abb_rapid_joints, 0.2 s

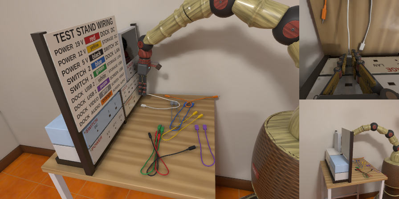R joints 32 37 20 61 5 52 -24, 700 -391 71, 17 -3 -99, 17 99 0, 15. Torso joints 115. Base. Camera 515 573 549, 14 -87 -48, -99 -10 -10
MoveAbsJ [31.6,36.9,20.5,61.5,4.6,51.8,-24.5], vmax, fine, tool0;
g_MoveTo 14.9;
Set_torso [115.2];
Set_base [0.0,0.0,0.0];

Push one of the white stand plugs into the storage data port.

MoveAbsJ [31.6,37.0,20.5,61.4,4.7,51.8,-24.6], vmax, fine, tool0;
g_MoveTo 0.0;
Set_base [0.1,0.0,0.0];
